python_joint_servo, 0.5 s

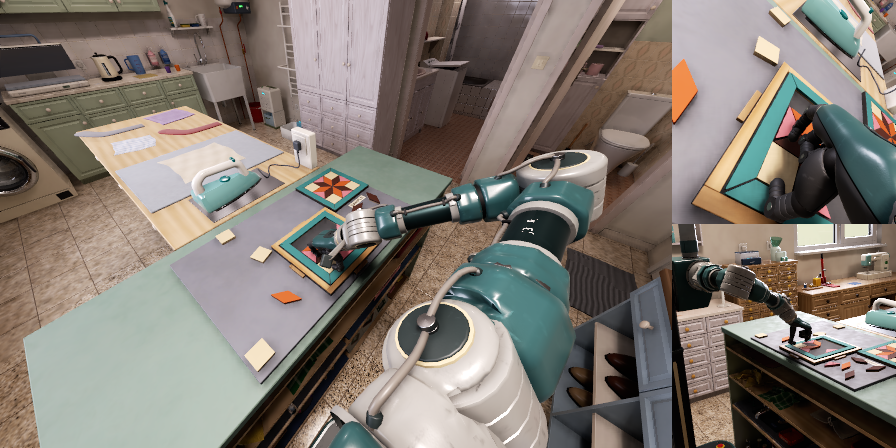R joints 49 98 -77 130 43 -38 55, 389 -340 36, -1 0 -100, 100 3 -1, 31, tips 16 15 108, 16 79 108, 6 45 63, -10 43 56, -22 42 51. Torso joints 729. Base. Head -48 44. Camera 105 -67 575, 48 -54 -70, -75 -66 0
arm.servo_j([0.851, 1.719, -1.348, 2.268, 0.745, -0.666, 0.956])
arm.gripper.move(0.031)
arm.move_thumb(0.016, 0.015, 0.108)
arm.move_index(0.016, 0.079, 0.108)
arm.move_middle(0.006, 0.045, 0.063)
arm.move_ring(-0.010, 0.043, 0.056)
arm.move_little(-0.022, 0.042, 0.051)
torso.move(0.729)
base.move(0.000, 0.000, 0.000)
head.move(-0.844, 0.767)

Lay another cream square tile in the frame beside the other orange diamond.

arm.servo_j([0.921, 1.409, -1.213, 2.079, 0.948, -0.839, 0.680])
arm.gripper.move(0.034)
arm.move_thumb(0.015, 0.013, 0.110)
arm.move_index(0.015, 0.081, 0.111)
arm.move_middle(0.006, 0.043, 0.074)
arm.move_ring(-0.010, 0.041, 0.064)
arm.move_little(-0.021, 0.040, 0.058)
